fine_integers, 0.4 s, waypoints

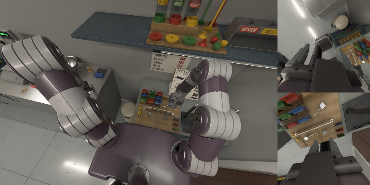R 406 -159 241, -3 2 -100, -16 -99 -2, 40. L 253 422 392, 0 1 -100, 76 -65 0, 94. Base. Camera 9 17 981, 52 13 -85, 24 -97 0
40600,-15900,24109,-31113,2535,428,3960,25346,42187,39175,-28470,-13124,-107,9400,0,0,0

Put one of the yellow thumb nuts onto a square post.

39019,-5609,18537,-30044,-8395,279,3960,25410,42236,39138,-28473,-13124,-104,9400,-3,-4,2
